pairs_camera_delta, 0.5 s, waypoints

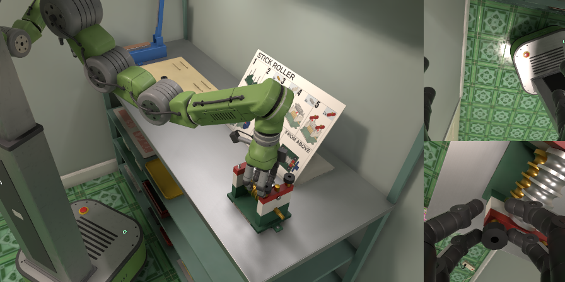R 122 111 893, -1 77 63, 50 -55 67, 20, tips 18 -18 146, 18 18 147, -18 21 148, -18 -20 147. L -595 -401 1495, -2 77 63, 62 50 -60, 126, tips 18 74 147, 18 -74 147, -18 -74 147, -18 74 147. Base. Camera 809, 2 -77 -63

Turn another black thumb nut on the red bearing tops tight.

R: position x=+17 y=-5 z=+7 rotation rx=-0.9 ry=+52.5 rz=+43.3 grip=-1 thumb thumb_x=+0 thumb_y=+0 thumb_z=+0 index index_x=+0 index_y=+0 index_z=+0 middle middle_x=+0 middle_y=-10 middle_z=-4 ring ring_x=+0 ring_y=+9 ring_z=-3 | L: position x=+0 y=+0 z=+0 rotation rx=-0.1 ry=+0.0 rz=+0.0 | base forward=+0 left=+0 turn_left=+0.0
